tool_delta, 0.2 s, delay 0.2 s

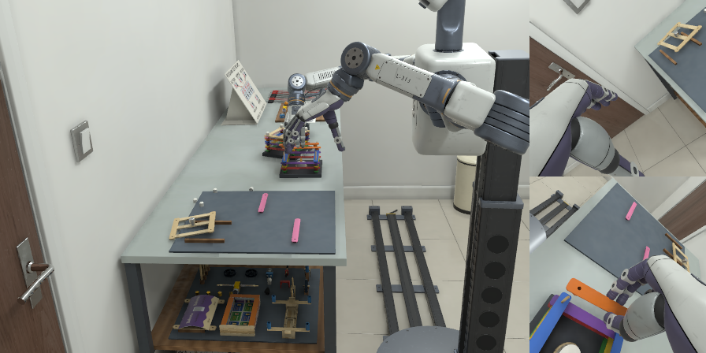R 99 623 1904, -1 100 0, -12 0 -99, 15, tips 15 32 124, 24 61 126, 6 62 125, -10 41 63, -21 39 57. L 95 394 1172, 0 100 0, 98 0 -20, 96, tips 15 12 123, 21 -106 124, 4 -106 125, -13 -107 122, -28 -104 102. Base. Camera 761, -2 37 93, 100 6 0

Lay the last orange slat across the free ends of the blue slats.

R501497506500500503485t501505499i500497500m500499499r500500500l501500500 L500500500 B500500500
